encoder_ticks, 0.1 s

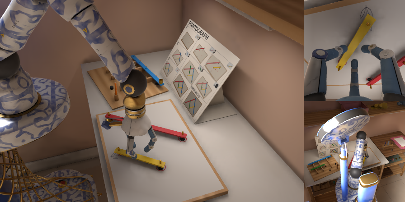R joints 31 38 -5 107 0 34 -85, 424 -274 64, -2 -6 -100, 64 77 -5, 37, tips 0 -27 146, 23 14 147, -23 14 147. Torso joints 533. Base. Camera 304 -838 705, 23 76 -61, 95 -30 -2
2406,2476,1994,3268,2042,2438,1079,37,0,-27,146,23,14,147,-23,14,147,533,0,0,2048

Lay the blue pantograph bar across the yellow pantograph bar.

2354,2423,1983,3279,2045,2484,1147,38,0,-26,146,23,14,147,-23,14,147,533,0,0,2048
